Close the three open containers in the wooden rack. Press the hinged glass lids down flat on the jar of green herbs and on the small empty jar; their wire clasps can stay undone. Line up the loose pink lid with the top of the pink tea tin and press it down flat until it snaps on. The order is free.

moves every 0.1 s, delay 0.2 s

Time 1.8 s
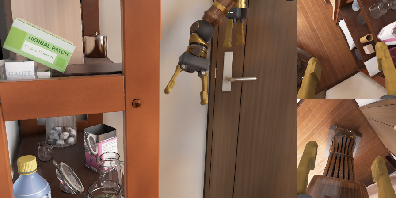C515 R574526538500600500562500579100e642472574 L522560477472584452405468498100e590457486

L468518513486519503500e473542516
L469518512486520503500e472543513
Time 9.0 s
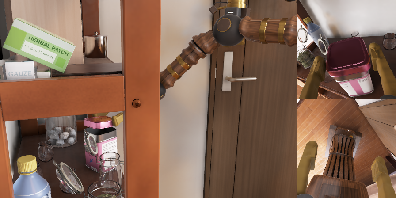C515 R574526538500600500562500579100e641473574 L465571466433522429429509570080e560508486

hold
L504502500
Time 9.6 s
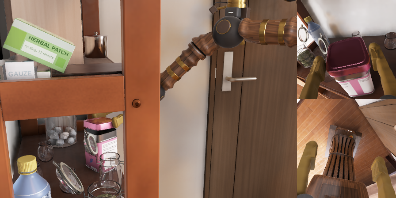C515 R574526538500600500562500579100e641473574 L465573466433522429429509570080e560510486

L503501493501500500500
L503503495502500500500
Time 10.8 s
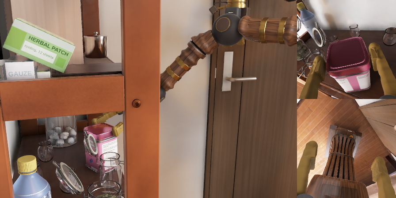C515 R574526538500600500562500579100e641473574 L465577464433531433429500571080e560507485

hold
hold
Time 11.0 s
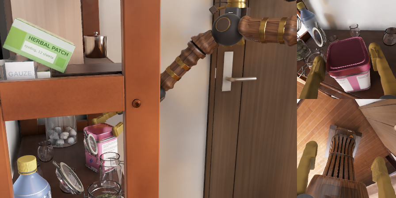C515 R574526538500600500562500579100e641473574 L465577464433531433429500570080e560507485

L503499499500500500520
hold
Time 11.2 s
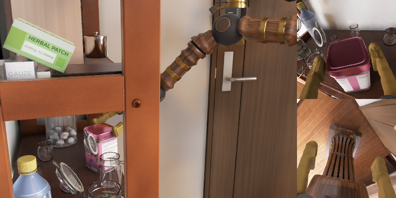C515 R574526538500600500562500579100e641473574 L465577464433531433429500570080e560507485

hold
hold
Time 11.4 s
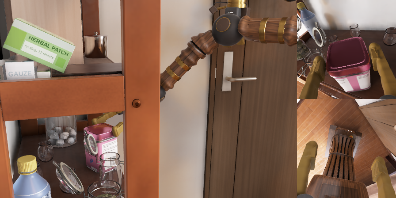C515 R574526538500600500562500579100e641473574 L465577464433531432429500570094e559508485

L503497499
L503491499
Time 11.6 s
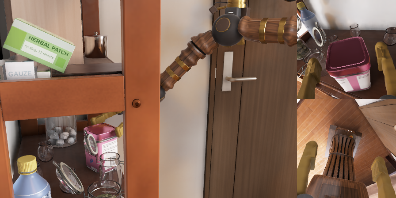C515 R574526538500600500562500579100e641473574 L465577464433531432429500570100e559508485

L502485499
L502482499
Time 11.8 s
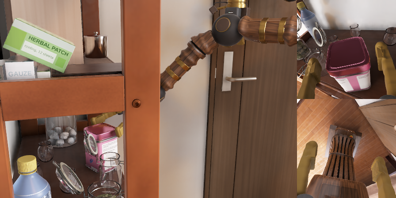C515 R574526538500600500562500579100e641473574 L465576464433531432429500570100e560507485

L501484497
L499489495
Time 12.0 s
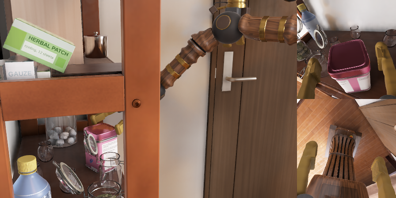C515 R574526538500600500562500579100e641473574 L465574464433531432429500570100e560505485

L497494493500501500460
L495497492500501500460
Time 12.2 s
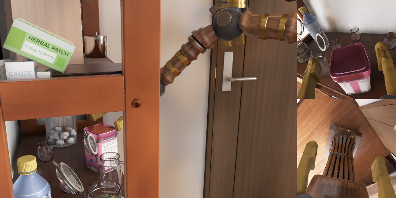C515 R574526538500600500562500579100e641473574 L465572463433531432429500570100e560503485

L495499492500501501460
L498502494500500501460
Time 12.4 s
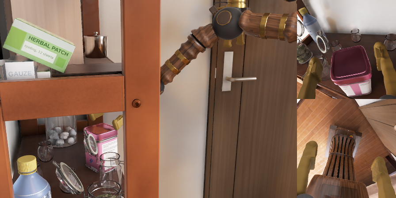C515 R574526538500600500562500579100e641473574 L464571462433531433429500571079e559503484

L501506497500500500471
L503509499500500500500
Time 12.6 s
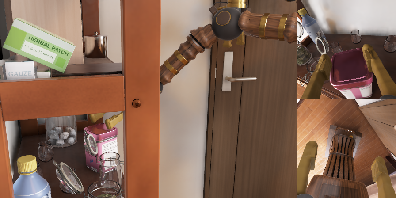C515 R574526538500600500562500579100e641473574 L462572461433531433429500571040e559504484

L503510499
L503511499
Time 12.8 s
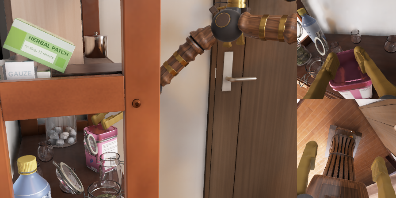C515 R574526538500600500562500579100e641473574 L462573461433531433429500570030e558505483

L503515499
L503518499
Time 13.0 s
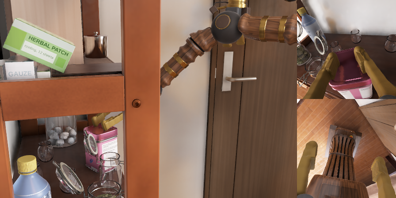C515 R574525538500600500562500579100e641472574 L462573461433530432429500570030e558506483

L503521499
hold
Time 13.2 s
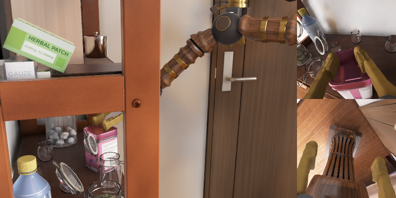C515 R575525538500600500562500579100e641472574 L462573461433529432429500570030e558508483

hold
hold
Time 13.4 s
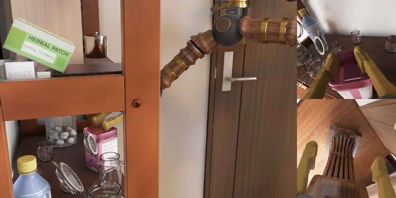C515 R575525538500600500562500579100e641473574 L462573461432528432429500570030e558509483

L503519499
L503512499502501499500
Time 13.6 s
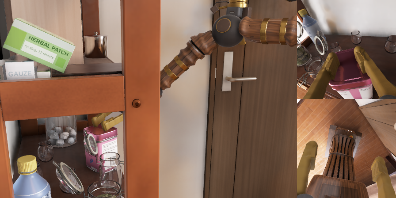C515 R575525538500600500562500579100e641473574 L462573461432528432429500570030e558509483

L503503498500501500500
L502493496498503502500
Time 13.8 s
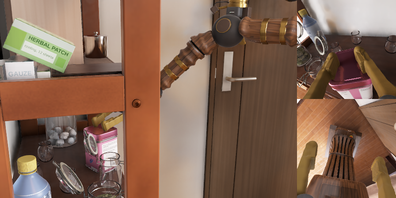C515 R575525538500600500562500579100e641473574 L462573461432528432429500570030e558509483

L500484492497507504500
L497480486497513506500
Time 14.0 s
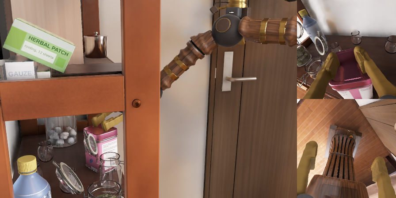C515 R574526538500600500562500579100e641473574 L462573461432527432429500571030e559508484

L496481481497518507470e505500507
L495488477497522507500e507509509
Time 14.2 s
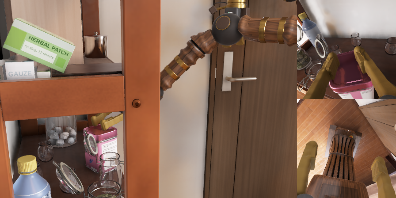C515 R574526538500600500562500579100e641473574 L461570459427523435433499575030e560505486

L495491474497523506500e506516508
L495492473497523506500
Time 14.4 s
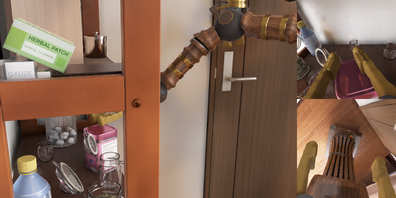C515 R574525538500600500562500579100e641473574 L460567456419519444443498582009e563504489

L496491473498522506500
L495492474498523506500
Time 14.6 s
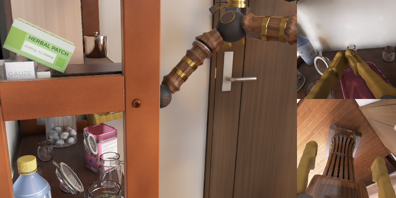C515 R574525538500600500562500579100e641472574 L459566452412515455454498589000e564507491

L494492474498523505500
L494493476498523505500
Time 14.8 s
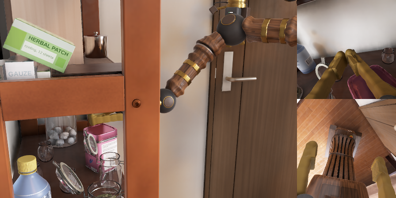C515 R574526538500600500562500579100e641472574 L457565448406511466466498594000e563508489

L495493478498522505500
L497495483499518504500
